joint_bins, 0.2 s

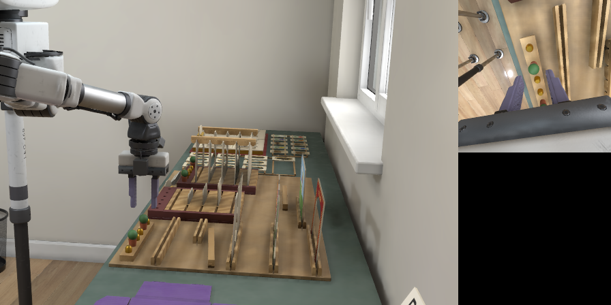R joints 86 104 -97 143 -88 75 -34, 526 -82 91, 0 -1 -100, 100 0 0, 38. Torso joints 606. Base. Camera 816 -1447 526, -6 97 -22, 100 7 3

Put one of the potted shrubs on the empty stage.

123 122 113 128 112 123 133 89 128 128 128 128
